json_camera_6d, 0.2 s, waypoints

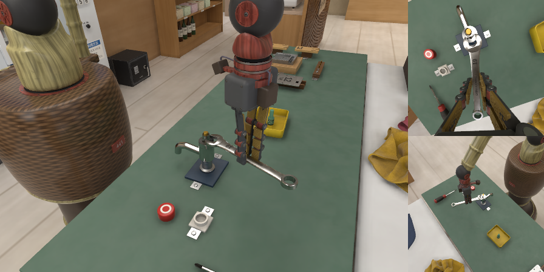R 90 34 571, 4 82 57, 74 -41 54, 19. Camera 1302, -4 -82 -58
{"arm": {"position": [0.090, 0.034, 0.571], "rotation": [-0.676, -0.399, 0.619, 0.736, -0.414, 0.536], "gripper": 0.019}}

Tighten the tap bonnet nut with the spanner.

{"arm": {"position": [0.089, 0.030, 0.577], "rotation": [-0.720, -0.374, 0.585, 0.693, -0.437, 0.573], "gripper": 0.008}}
